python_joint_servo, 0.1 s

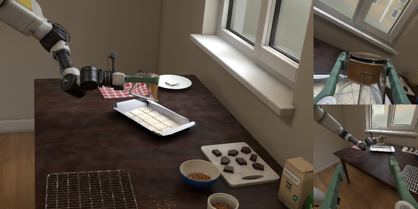R joints 48 52 -28 130 -43 16 -131, 422 -83 292, 7 98 -17, 99 -5 11, 124. L joints 55 50 -60 88 73 -47 55, 677 621 184, 74 67 -3, 64 -70 31, 105. Torso joints 423. Camera 1495 -806 794, -44 80 -40, 86 51 6
right.servo_j([0.843, 0.915, -0.485, 2.271, -0.748, 0.282, -2.285])
right.gripper.move(0.124)
left.servo_j([0.966, 0.868, -1.054, 1.542, 1.269, -0.817, 0.953])
left.gripper.move(0.105)
torso.move(0.423)

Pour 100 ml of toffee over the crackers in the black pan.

right.servo_j([0.841, 0.917, -0.483, 2.273, -0.746, 0.283, -2.286])
left.servo_j([0.966, 0.871, -1.053, 1.549, 1.271, -0.820, 0.948])
left.gripper.move(0.096)
